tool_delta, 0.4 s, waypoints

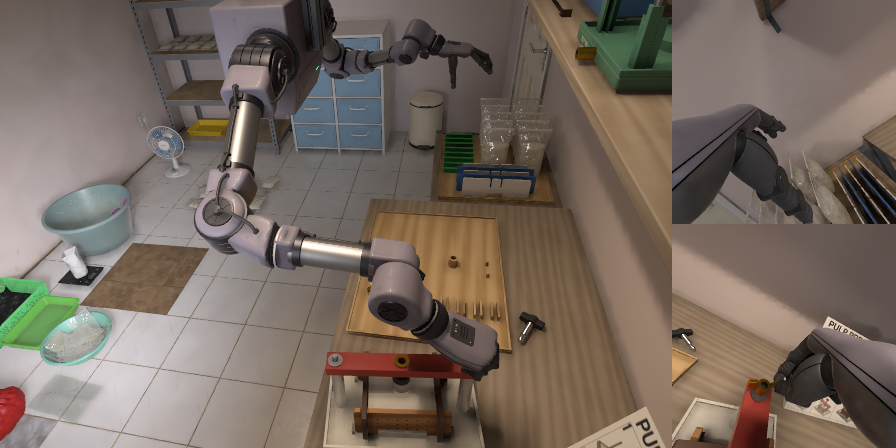R 184 670 461, 17 98 8, 94 -14 -32, 0, tips 15 43 123, 21 54 126, 5 45 121, -12 43 56, -28 40 51. L 391 525 1415, 42 91 -9, -88 43 19, 96, tips 15 12 123, 26 -105 124, 5 -106 125, -16 -106 122, -40 -102 103. Base. Camera 872, -5 61 79, 100 8 0

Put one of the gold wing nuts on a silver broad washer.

R498493500493493543500t501505498i499496498m500499499r500499500l500500500 L500500500499500500500t500500500 B500500500
